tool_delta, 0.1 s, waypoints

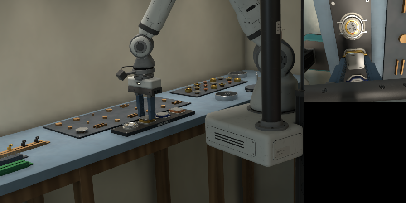R -46 422 1578, 0 100 0, -69 0 72, 37. Camera 454, -2 23 97, 100 6 0

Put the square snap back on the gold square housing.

R500500502500500499495
